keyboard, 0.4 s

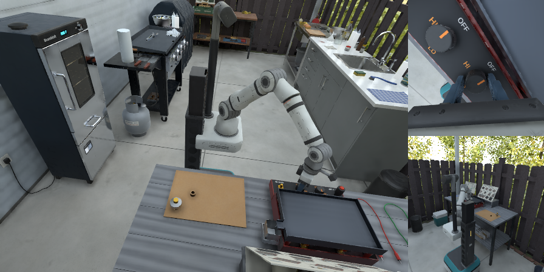R 510 795 632, 0 100 -1, -60 -1 -80, 45. Base. Camera 1726, 4 63 78, 100 -7 0

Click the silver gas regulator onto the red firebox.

> d1 r29 w1
